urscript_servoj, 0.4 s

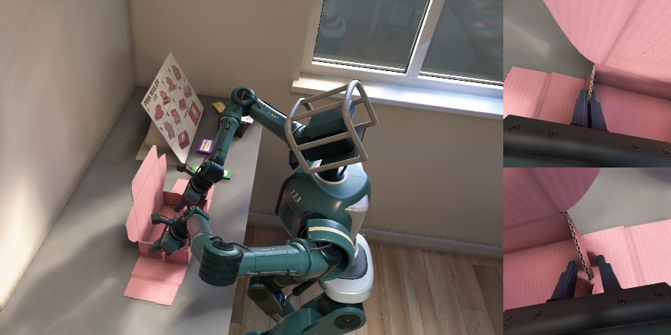R joints 106 32 -116 116 60 -70 98, 489 -113 868, 53 -4 -85, -9 -100 -1, 34. L joints 116 32 -126 116 -122 56 -88, 521 117 901, 62 -5 -78, -9 -100 0, 2. Torso joints 311. Base. Camera 245 1042 2031, 1 -77 -64, -99 -8 9
servoj([1.8415, 0.5572, -2.0201, 2.0316, 1.0503, -1.2172, 1.7184]) # right
rq_move(177) # right
servoj([2.0296, 0.5604, -2.1908, 2.0173, -2.1265, 0.9748, -1.5323]) # left
rq_move(250) # left
set_torso([0.311])
set_base([0.000, 0.000, 0.0000])

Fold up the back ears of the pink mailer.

servoj([1.8290, 0.5533, -2.0304, 2.0241, 1.0242, -1.2098, 1.7279]) # right
rq_move(255) # right
servoj([2.0062, 0.5538, -2.1993, 2.0118, -2.1583, 0.9697, -1.5117]) # left
rq_move(255) # left
set_torso([0.310])
